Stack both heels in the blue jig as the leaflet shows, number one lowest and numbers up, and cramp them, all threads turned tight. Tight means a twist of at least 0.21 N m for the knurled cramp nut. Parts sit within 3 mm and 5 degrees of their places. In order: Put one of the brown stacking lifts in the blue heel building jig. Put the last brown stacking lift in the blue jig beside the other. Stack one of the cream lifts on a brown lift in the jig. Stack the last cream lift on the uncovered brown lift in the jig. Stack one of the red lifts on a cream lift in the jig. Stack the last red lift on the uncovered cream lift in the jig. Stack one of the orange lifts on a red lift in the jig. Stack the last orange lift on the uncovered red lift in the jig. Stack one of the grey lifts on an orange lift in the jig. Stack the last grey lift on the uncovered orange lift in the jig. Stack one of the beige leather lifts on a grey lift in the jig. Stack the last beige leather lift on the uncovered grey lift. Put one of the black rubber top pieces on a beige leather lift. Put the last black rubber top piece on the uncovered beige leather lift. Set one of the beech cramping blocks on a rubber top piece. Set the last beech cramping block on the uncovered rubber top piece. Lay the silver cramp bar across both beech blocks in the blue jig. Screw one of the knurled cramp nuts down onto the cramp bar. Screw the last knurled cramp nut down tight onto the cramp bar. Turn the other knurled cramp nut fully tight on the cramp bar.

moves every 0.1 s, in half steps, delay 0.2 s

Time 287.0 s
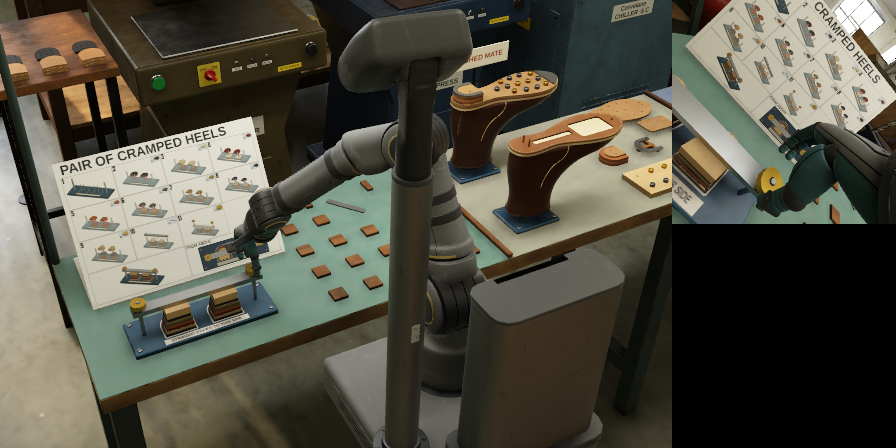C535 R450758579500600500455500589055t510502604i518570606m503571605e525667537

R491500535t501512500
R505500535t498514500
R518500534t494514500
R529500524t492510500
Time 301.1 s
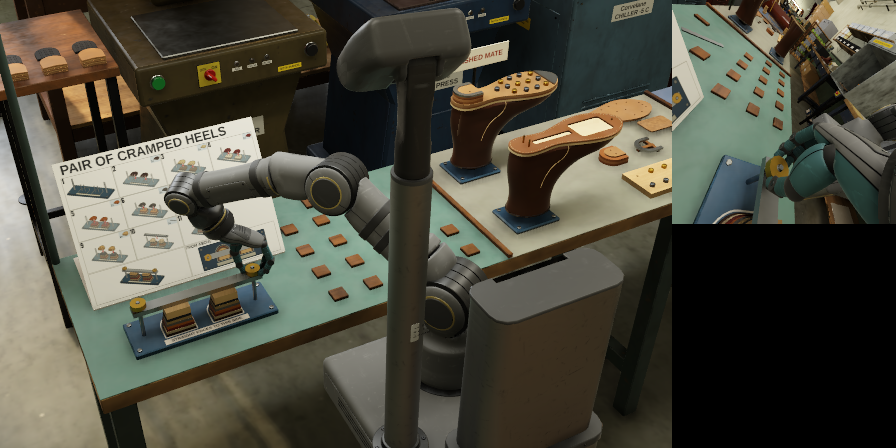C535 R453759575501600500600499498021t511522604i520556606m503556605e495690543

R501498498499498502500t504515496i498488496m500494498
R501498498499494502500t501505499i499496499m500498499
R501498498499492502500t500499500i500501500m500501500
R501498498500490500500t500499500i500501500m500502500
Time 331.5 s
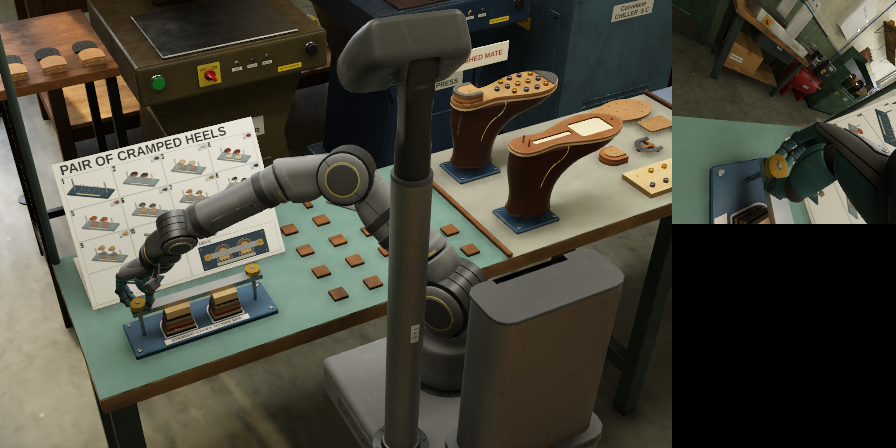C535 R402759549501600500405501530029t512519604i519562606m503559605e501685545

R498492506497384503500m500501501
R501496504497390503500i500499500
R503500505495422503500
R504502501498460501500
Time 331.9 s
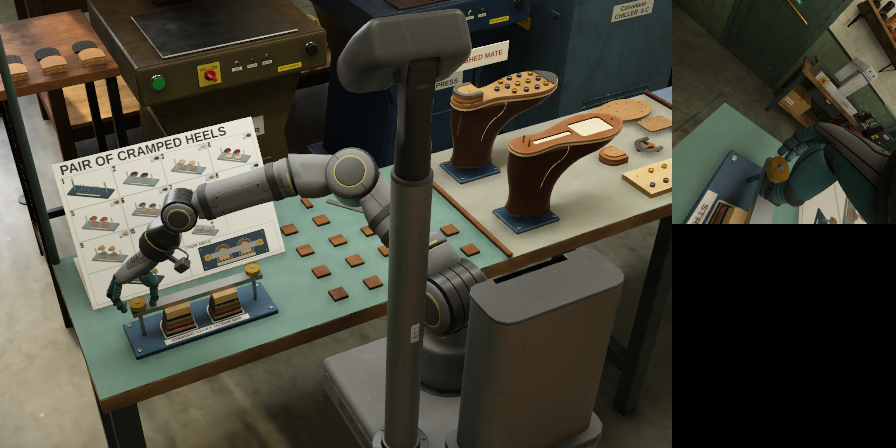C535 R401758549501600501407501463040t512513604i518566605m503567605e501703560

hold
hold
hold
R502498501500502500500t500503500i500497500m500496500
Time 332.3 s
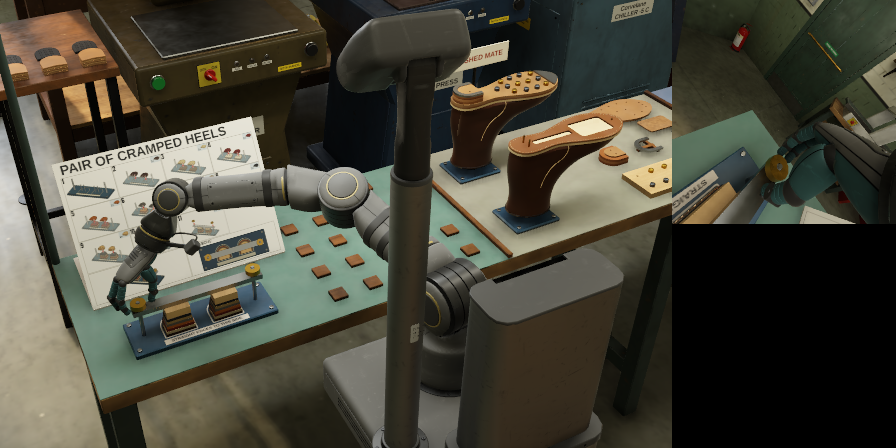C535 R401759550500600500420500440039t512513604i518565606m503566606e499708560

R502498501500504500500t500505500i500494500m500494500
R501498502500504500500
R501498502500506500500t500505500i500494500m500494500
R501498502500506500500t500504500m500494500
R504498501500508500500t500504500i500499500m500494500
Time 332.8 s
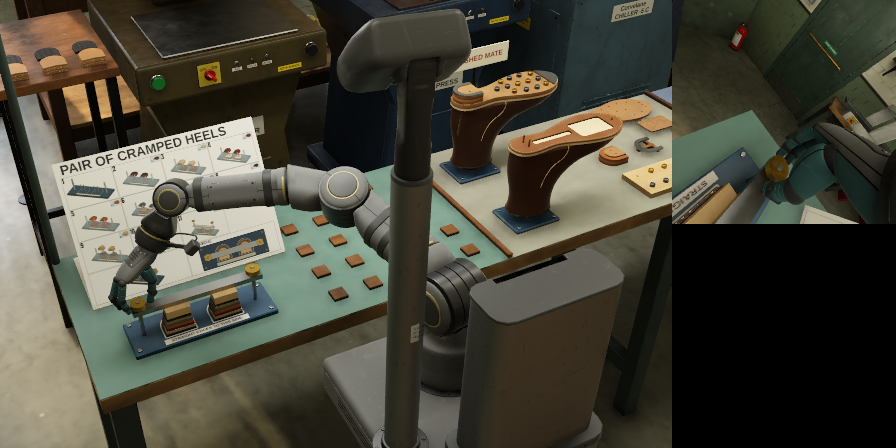C535 R401759550500600500419500442030t512517604i518560606m503560606e499708560

R504498501500516500500t500504500m500499499e513490507
R503498503500530500500t501500500i500497499m500498499
R503498503500552500500t501507498i499491498m501495498
R504498501500568500500t502515495i499486496m501491497
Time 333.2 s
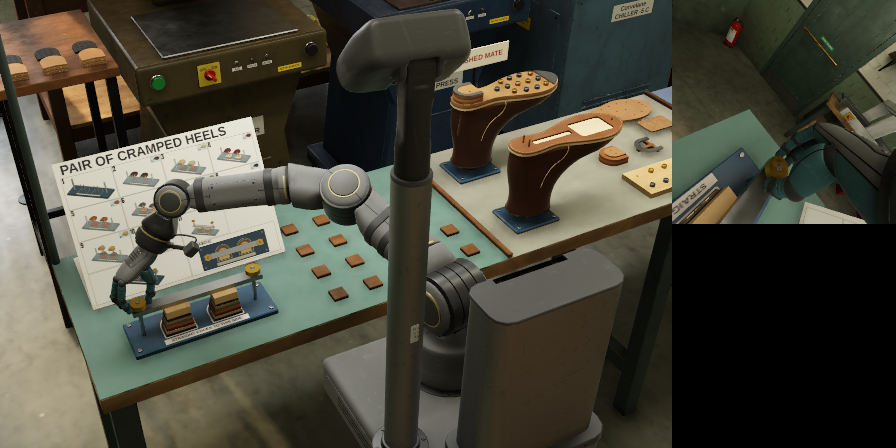C535 R401759550500600500415500448025t512521605i518560606m503558606e501706561

R504498501500578500500t502521493i499483495m501490497
R504500501500582500500
R503498503500584500500t505519494m500491497
R505498503502586501500t508519494
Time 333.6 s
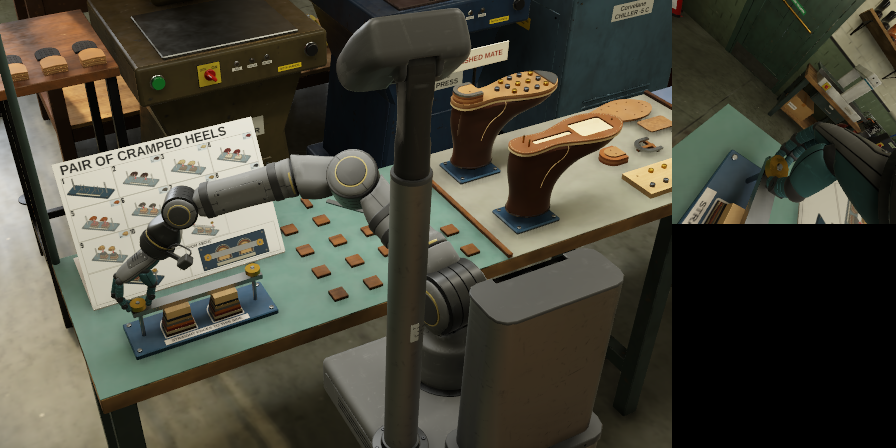C535 R401759549501600500401501486020t509523604i518557605m504556605e503693555

R505498503502586501500t510519494e478454409
R505496505502582501500t510519494
R505496505500558500500
Rt513519494
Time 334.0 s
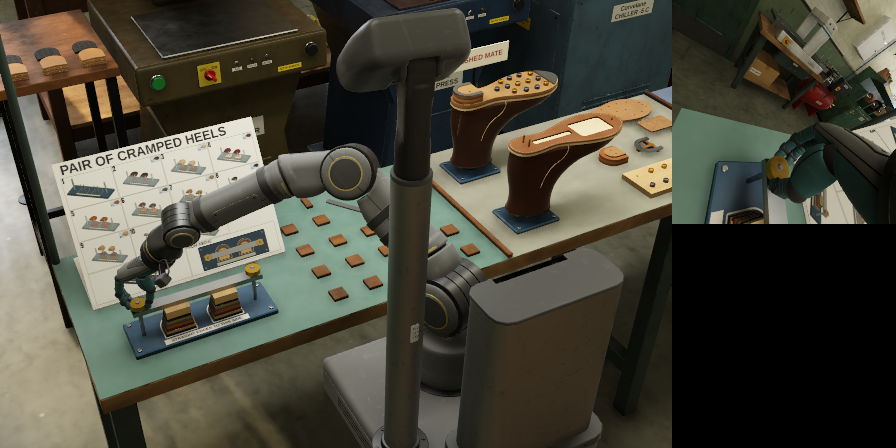C535 R401759549500600500407500536019t507524603i519556605m504556606e500683540

hold
R504496501502504501500
Rt511518494i498483494m500498499
hold
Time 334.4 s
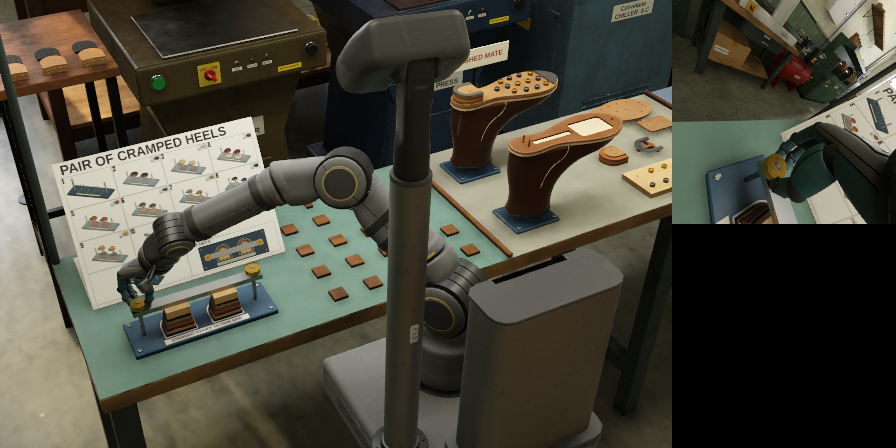C535 R402759551500600500415500553016t510525603i519557605m504550604e499683537

hold
R500496494500498500500t508514496i499487496m500499500
R500496494500496500500t503505499i500496499m500499500
R500496494498494499500t500499500i500501500m500501500
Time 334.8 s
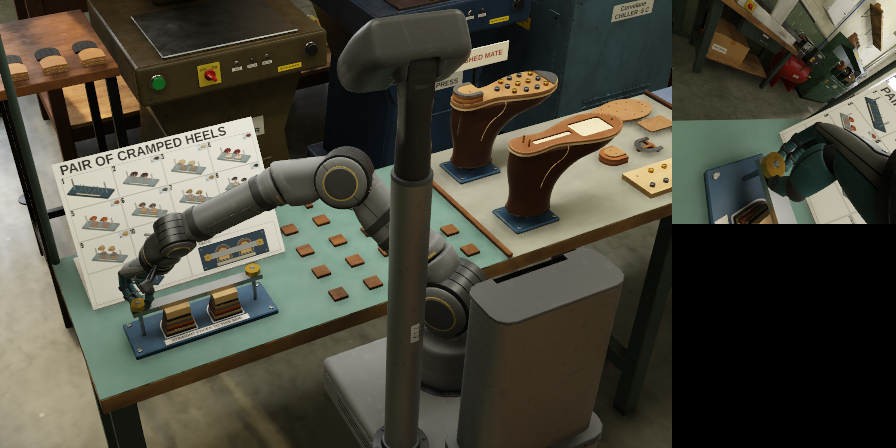C535 R402759551500600501415500553016t510525604i517557605m503550604e499683537

R499498496498490501500t500499500i500501500m500501500
R499498496499486502500t501498500i500501500m500502500
R499498496500476500500t501498500i500502500m500502500
R500500494499446498500t502494500i500505500m500508500
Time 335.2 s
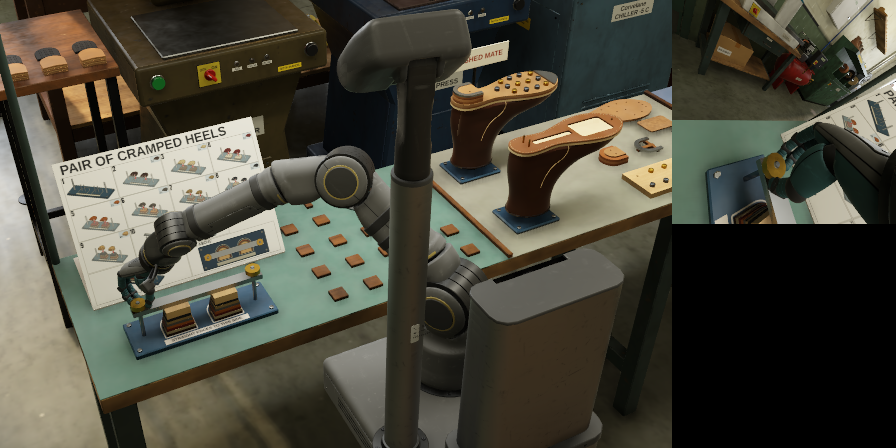C535 R402759550500600500412500548020t508523604i518559606m503552604e499683538

R501500496499414498500t503490500i500508499m500513500
R501498498498392499500t503492500i500508499m501514500
R499494504499386504500t502496501i500502500
R498492506497384503500m500502501
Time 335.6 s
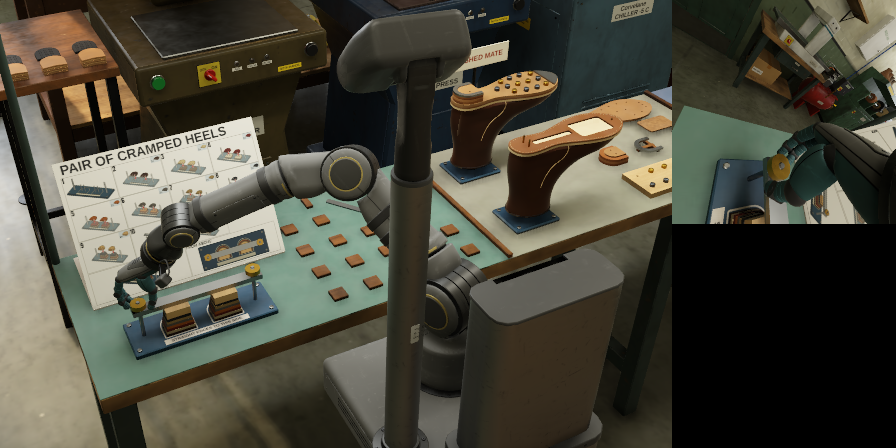C535 R402759549502600501400502506038t511515604i518567605m503564604e502689550

R500496506497390503500i500497501m500498501
R503500505498422501500i500498500
R504502501498460501500
hold
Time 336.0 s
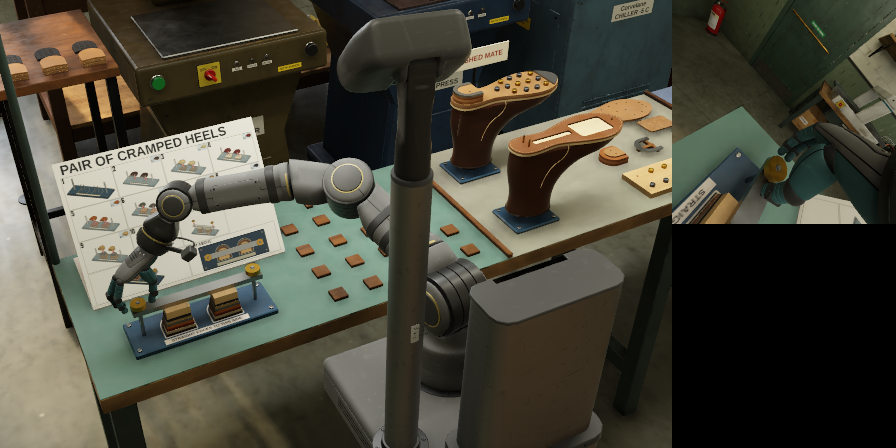C535 R401759550500600501416500445039t512514605i518566606m504566605e500707560

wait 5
R502496501
hold
hold
hold
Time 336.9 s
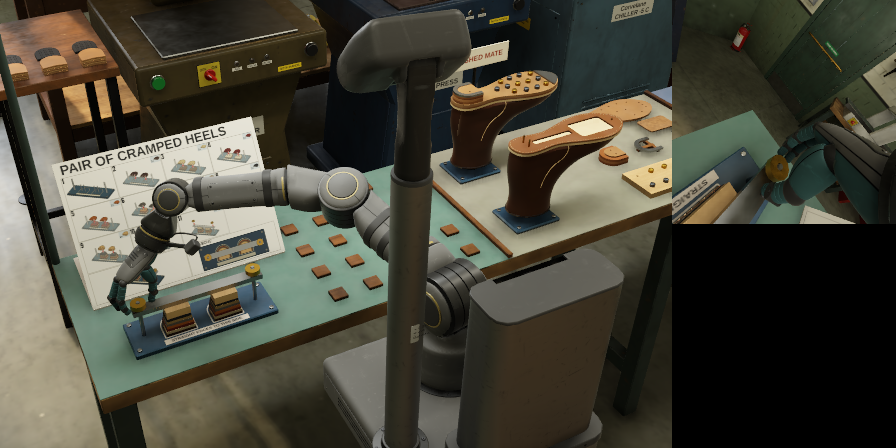C535 R402759550500600500420500441039t512514605i518565605m504565605e499708560

Rt501503500i500497500m500497500
R500500500500502500500t501505500i500495500m500495500
R500500500500504500500m500495500
R502498501500506500500t500505500i500495500m500495500
R502498501500506500500t500505500i500495500m500495500
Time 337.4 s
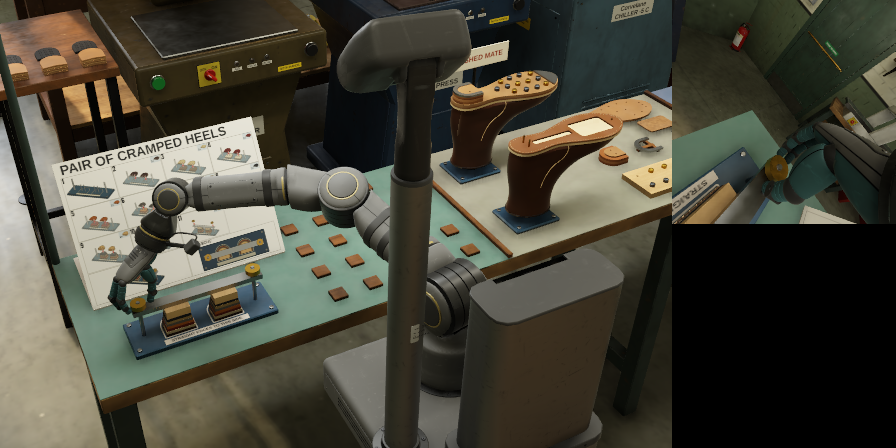C535 R401759549500600500419500442031t513517605i518561605m504561605e499708560

R504498501500508500500t500505500i500495500m500495500
R502498501500518500500t500500499i501500500m500495500
R501498502500530500500t500502500i500499500m500499500e519476505
R503498503500552500500t501510498i500494499m500498499
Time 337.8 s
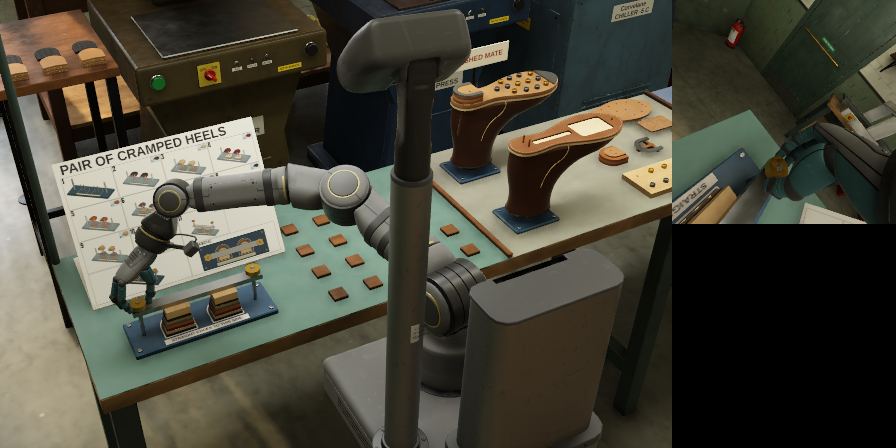C535 R401759549500600500416500446025t513520605i518558606m504557606e500706560

R504498501500570500500t502519495i499488497m500495498
R504500501500582500500t503523492i499485495m500492497
R503500503500586500500t503519494i499487496m500492497
R503500505502588501500t505520493i499486495m500490496
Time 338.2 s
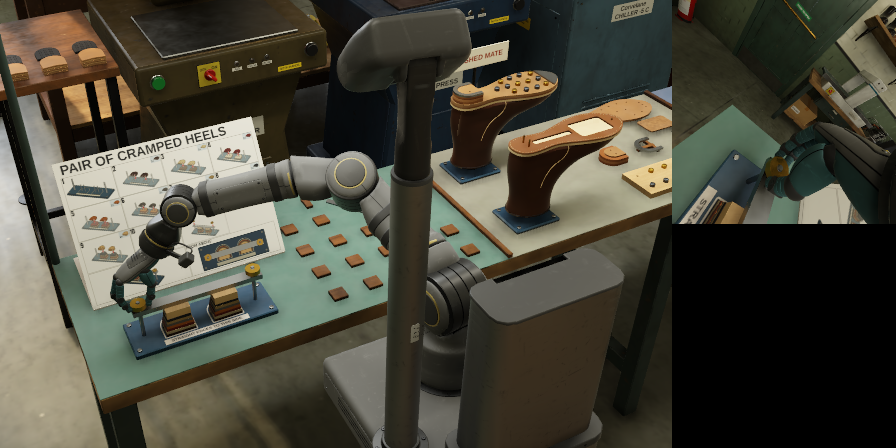C535 R401759549501600500402501481021t510523604i518556605m504558606e503696557

R502498507502590501500t508520494i498487496e481438408
R502498507502590501500t509519494
R504496507500590500500t510519494
R503496503501588502500
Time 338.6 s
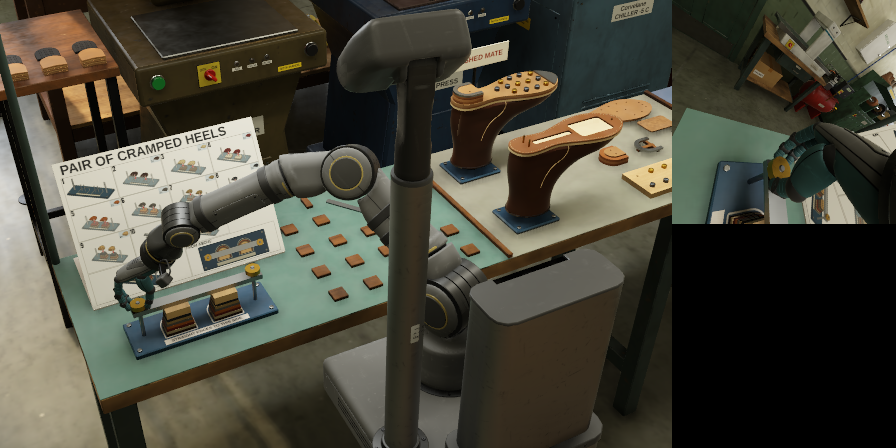C535 R401759549501600500406501534020t508524604i519556605m503556605e500684542

R504496501502584501500t511519494i498485495m501493498
R502496499502560501500
Rt512519494i498484495m500499500
hold
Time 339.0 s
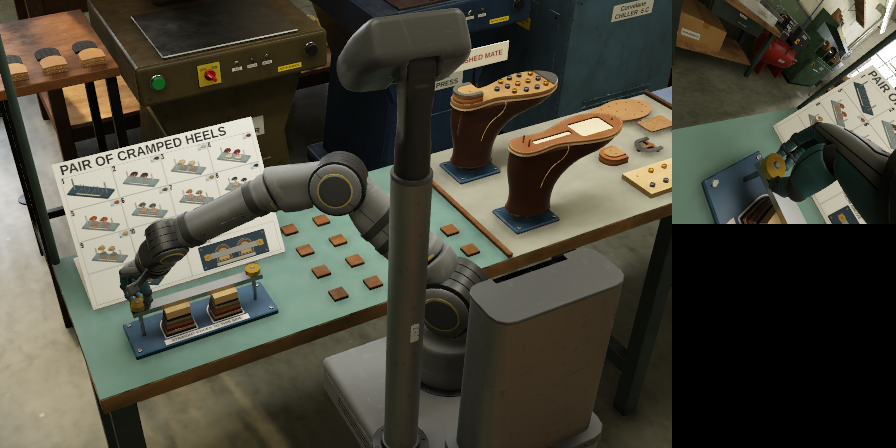C535 R402759551500600500433500574015t508525603i518556605m504550603e495684532

hold
Rt513519493m500501500
Rt510514495i500489496
R498496493500498500500t504505499i500496499m500499500
R498498493500496500500t500499500i500501500m500499500
R498498493500494500500t500498500m500501500
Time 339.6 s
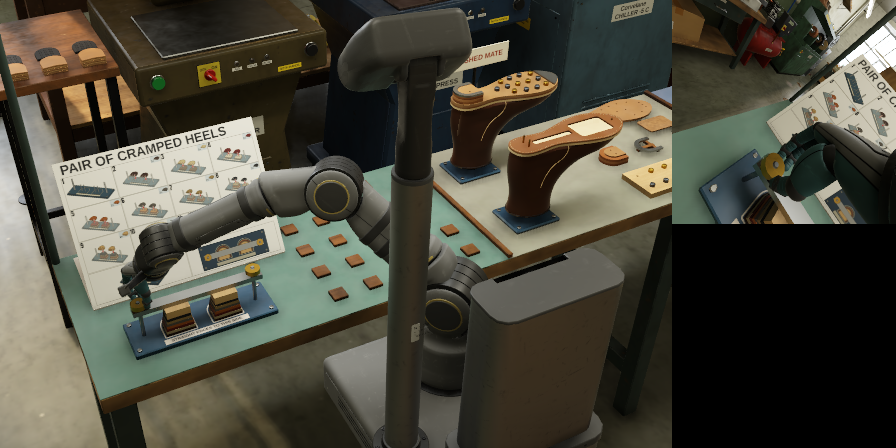C535 R402759550500600500436500577016t508525603i518556605m504551603e495684531

R498498493498490499500t501498500i500502500m500502500
R499498496498484499500t502498500i500502500m500503500
R499498496498476499500t503494500i500505499m500507500
R501500498500448500500t505490501i500508500m500513501
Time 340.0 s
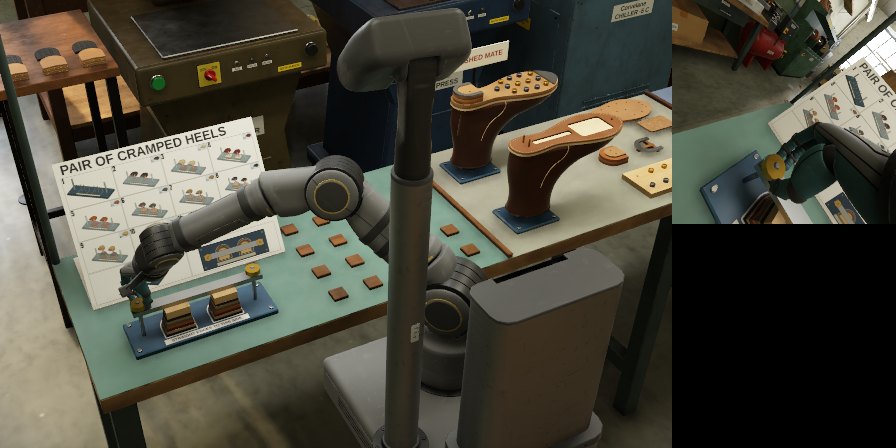C535 R402759550500600500433500574021t506522603i517559605m503553604e495683532

R501500498499416498500t506490501i500506500m500514501
R502502501499396498500t504495501i500503501
R501500502500388500500t502499500m500502500e536546615
R499498502499386502500i500499500m500498500
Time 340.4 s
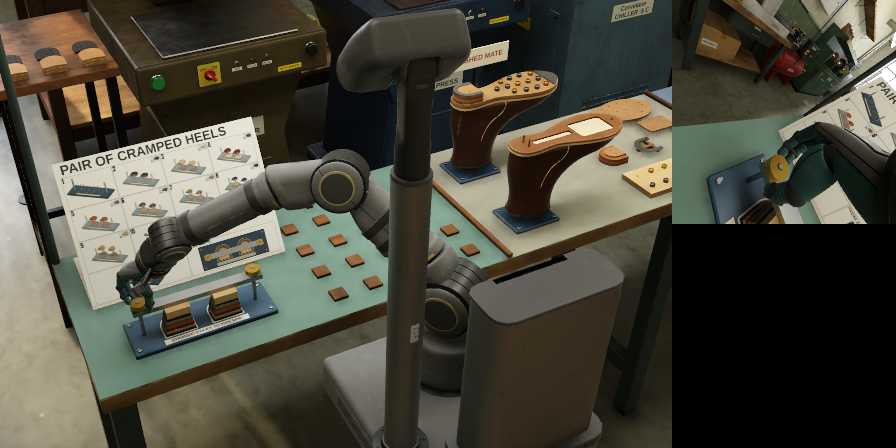C535 R402759549501600500411501546040t511513604i517566605m503566605e500683540

R499492504497386503500
R500492506495386503500
R500494506495392503500
R503498505497424503500
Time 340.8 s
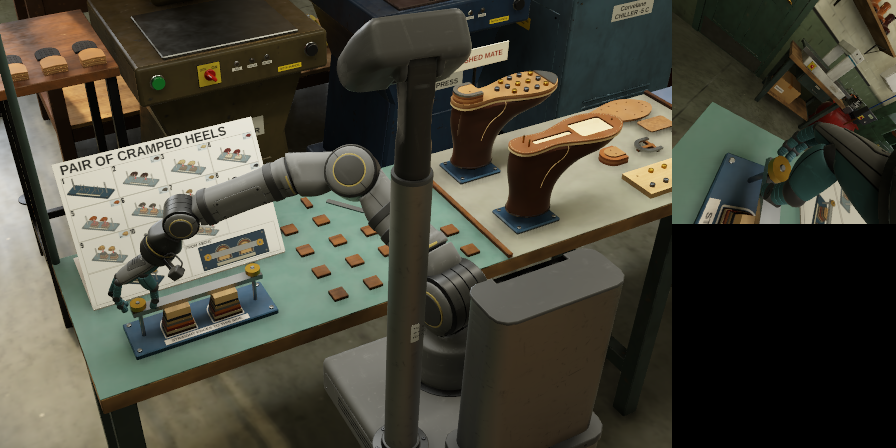C535 R401759549501600501402502479039t513513604i517565606m503566605e502699559

R504500501498462501500
hold
hold
hold
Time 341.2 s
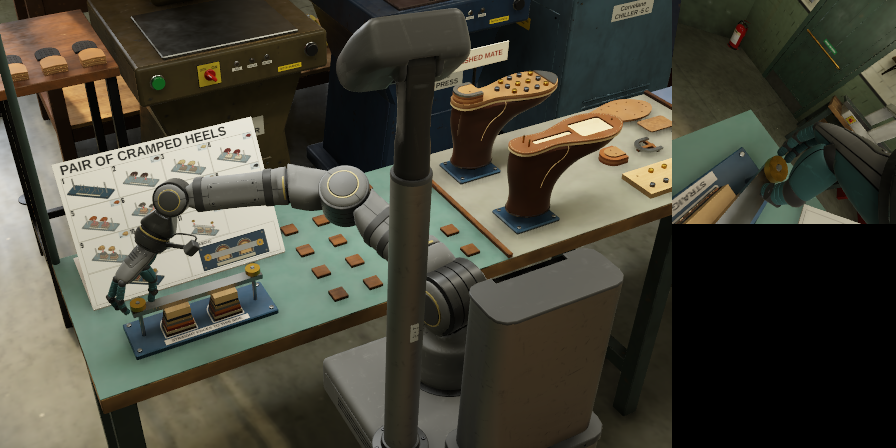C535 R401759549500600500420500441039t513513604i517565605m503565605e499708560

R502500501500502500500t500503500i500497500m500498500
R504500501500504500500t500505500i500495500m500496500
R504500501500504500500i500495500m500496500
R504498501500504500500t500504500i500495500m500496500
R502498501500506500500t500503500i500494500m500496500
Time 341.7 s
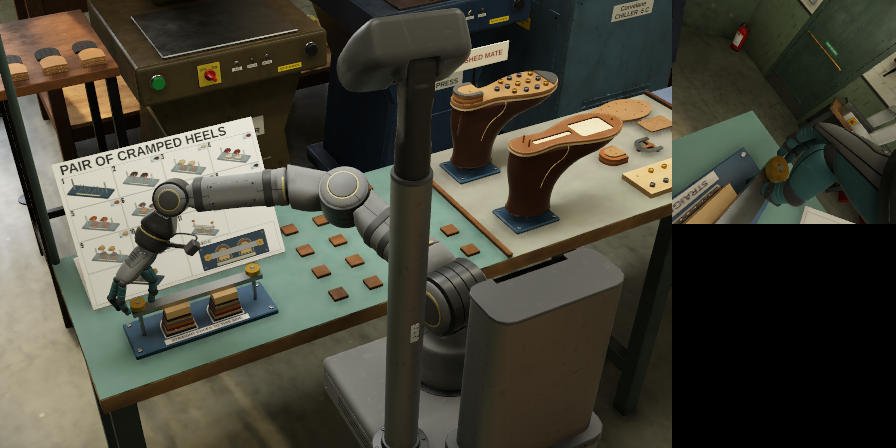C535 R402759549500600500419500442033t513516604i517561605m503563605e499708560

R502498501500508500500t500503500i500499499m500496500
R501498502500518500500t500503500i500500499m500496500
R503498503500530500500t500504500m500496500
R503498503500550500500t500504500m500501500
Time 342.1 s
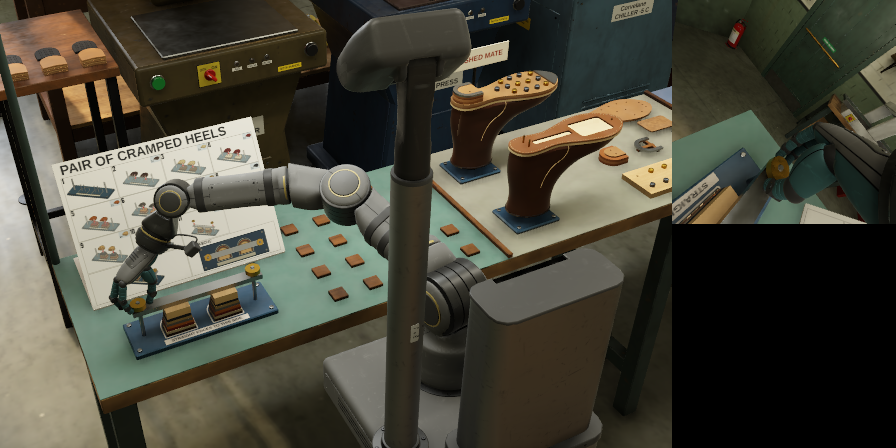C535 R402759549500600500417500445026t513520604i517559605m503559605e500706561

R502498501500568500500t500504500i500501500
R502498499500578500500t501506499i500496500m500497499e513420460
R502500499500582500500t502513496i500491498m500494498
R502500501499584502500t502514496i500490498m500493498
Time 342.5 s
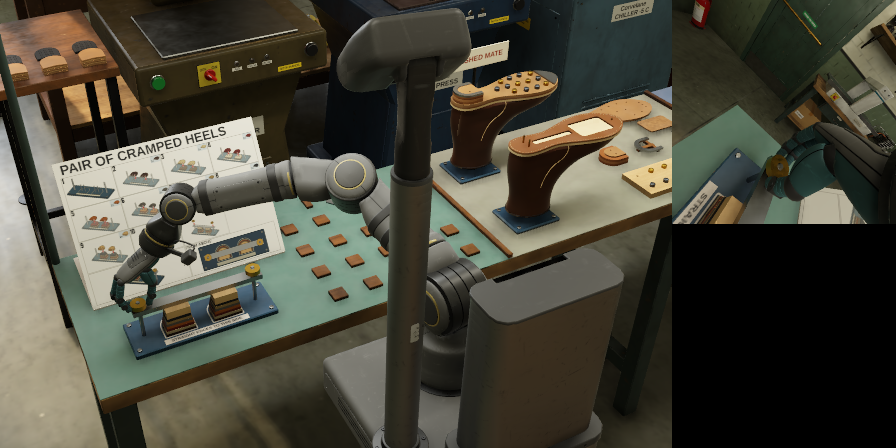C535 R402759550501600500403501475025t512522605i518561605m503559605e503695557

R503498503499584502500i499491498m500493498
R505496505500584500500t504515496i499490498m501492498
R503496505500580500500t506517495i498488497m501492498
R502496501502556501500t506517494i499486496
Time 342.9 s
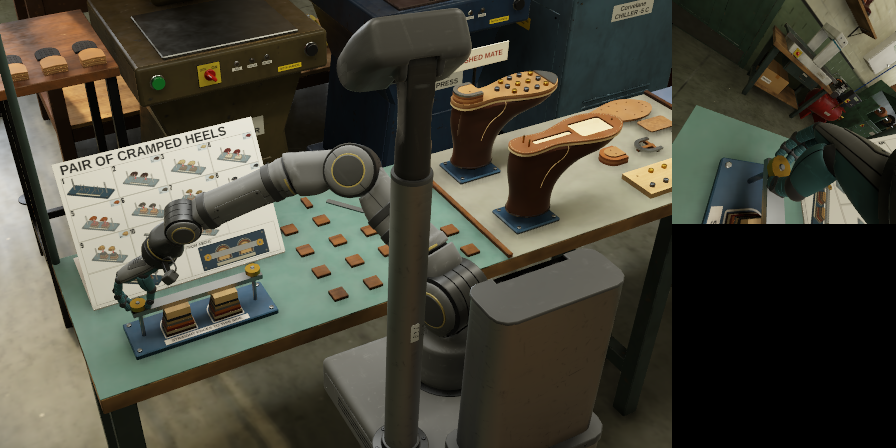C535 R402759549500600500403500525021t510524604i518559605m503558605e501684543

R502496501502530501500t507517494
hold
hold
Rt509517494
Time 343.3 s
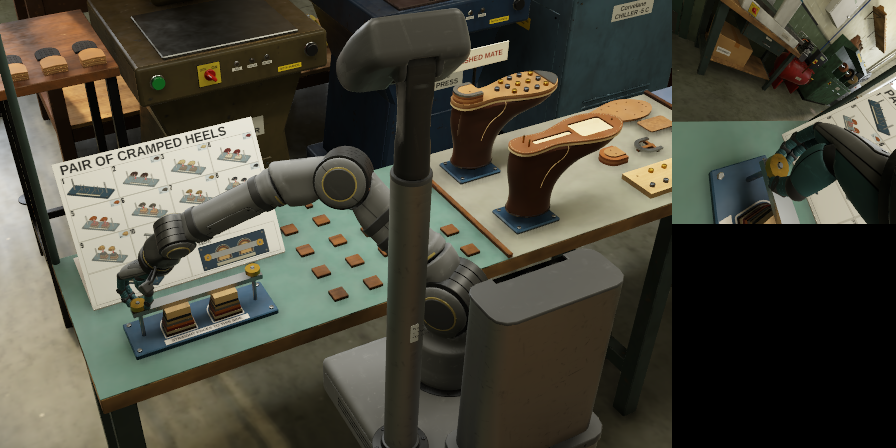C535 R402759549500600500415500553020t509525603i519558605m504557605e498682536

Rt507513496i498490497m500495498
R502496501500498500500t503504499i499497499m500498499
R502496501500496500500t500499500i500501500m500501500
R502496501500494500500t500499500i500501500
R502496501500492500500t500498500i500502500m500502500
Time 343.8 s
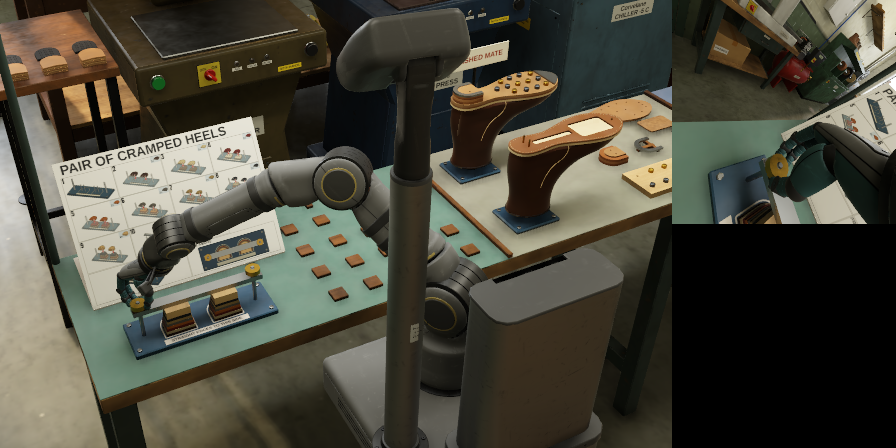C535 R402759549500600500415500552022t508524604i519559605m504558605e498682536

R502498501500492500500t500498500i500502500m500503500
R502500501500492500500t501493500i500505500m500506500
R502500501500492500500t502487501i499510500m500511500
R502496501500492500500t503483501i499515500m500515500
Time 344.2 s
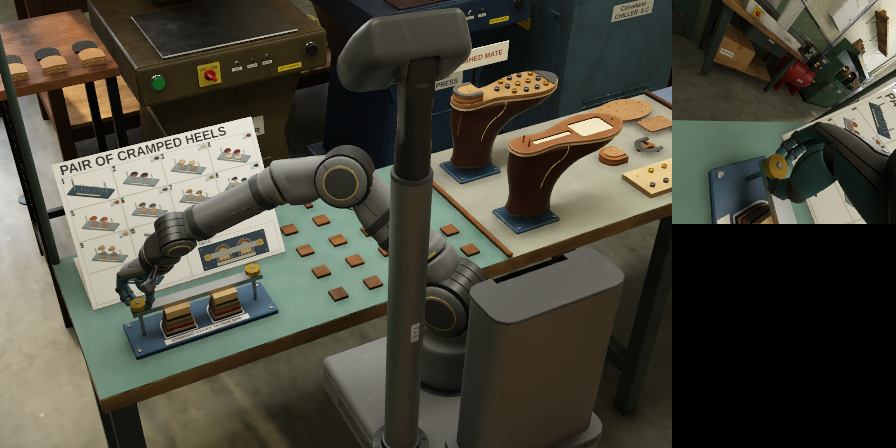C535 R402759549500600500412500548028t508521604i519562605m504561605e499682537

R502484501t503486501i499511500
R502468501i499505500
R506446493m500502500e520486503
R511430480
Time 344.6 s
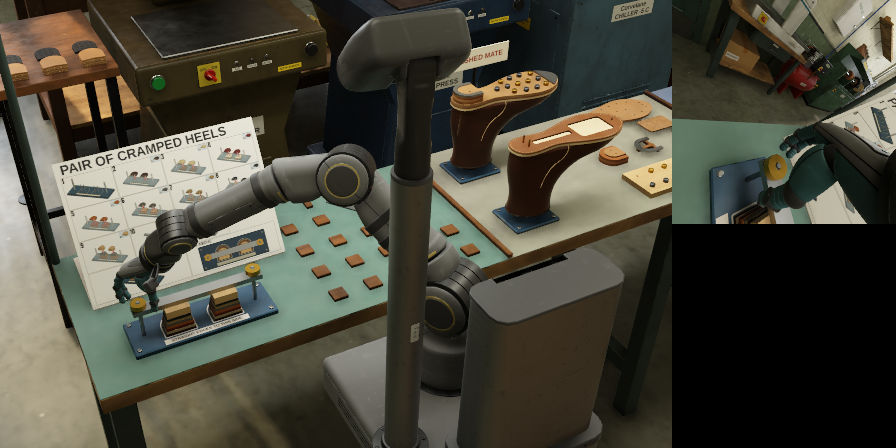C535 R402756549500600501411500545058t512505605i518576605m504575605e500681537

R523422459
R530422440
R535430431
R534440434
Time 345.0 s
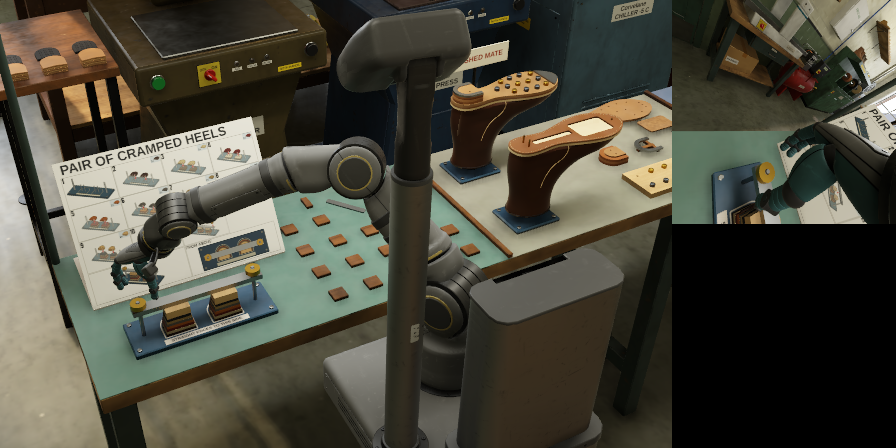C535 R405744543500600500411500545059t512503605i518575605m504576605e506676535

R528454447
R520466462
R512480478
hold
